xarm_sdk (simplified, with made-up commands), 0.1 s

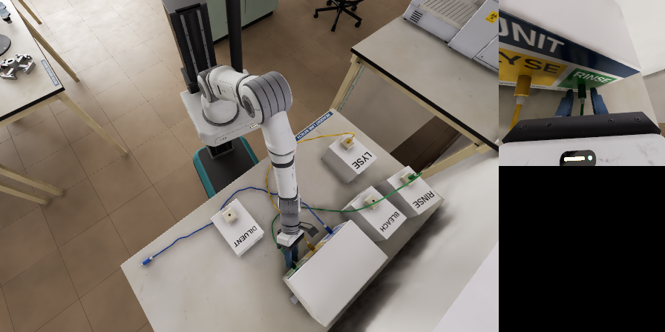R 734 -29 67, 74 -29 -61, 18 -79 59, 32. Base. Camera 689 -173 927, -38 19 -91, 45 89 0
arm.set_servo_cartesian([733.6, -29.3, 67.0, 136.3, -31.9, 39.7])
arm.set_gripper_position(249)
base.move(0.0, 0.0, 0.0)

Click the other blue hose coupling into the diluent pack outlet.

arm.set_servo_cartesian([730.3, -30.4, 70.8, 136.3, -31.9, 39.4])
base.move(0.1, 0.0, 0.0)
